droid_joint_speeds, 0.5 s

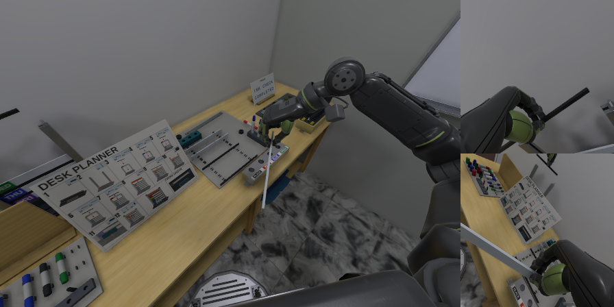R joints 73 61 -54 113 100 -76 -16, 433 -200 316, 0 1 -100, 41 91 1, 0, tips 15 41 124, 24 53 126, 6 54 125, -10 43 56, -22 42 51. L joints 98 75 -86 82 39 -67 62, 562 617 379, 28 30 -91, -61 -68 -41, 0, tips 15 -41 123, 24 -54 125, 6 -54 125, -10 -43 56, -22 -41 51. Torso joints 464. Base. Head -10 47. Camera 106 -20 652, 67 -11 -74, -17 -99 0

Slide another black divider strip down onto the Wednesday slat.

[-0.02, 0.00, 0.00, -0.05, 0.01, 0.00, -0.05, 1.00, 0.000, 0.000, 0.000, 0.000, 0.000, 0.000, 0.000, 0.000, 0.000, 0.000, 0.000, 0.000, 0.000, 0.000, 0.000, 0.00, -0.04, 0.00, -0.02, -0.01, -0.02, 0.01, 1.00, 0.000, 0.000, 0.000, 0.000, 0.000, 0.000, 0.000, 0.000, 0.000, 0.000, 0.000, 0.000, 0.000, 0.000, 0.000, 0.000, -0.140, 0.212, -0.325, 0.00, 0.00]
